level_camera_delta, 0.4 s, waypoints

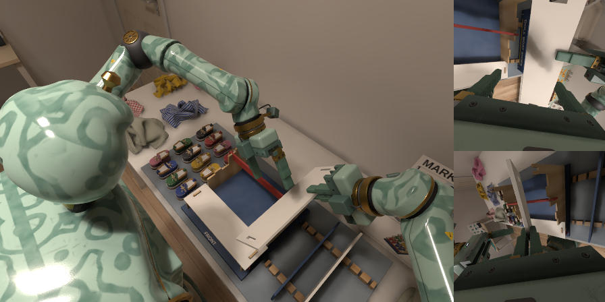R 191 491 294, -44 74 51, 49 67 -56, 5. L 96 485 331, 38 79 -49, 45 -61 -65, 110. Base. Camera 799, -2 76 65, 100 2 0

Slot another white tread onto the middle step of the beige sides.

R487504510511501509495 L518511483494490499500
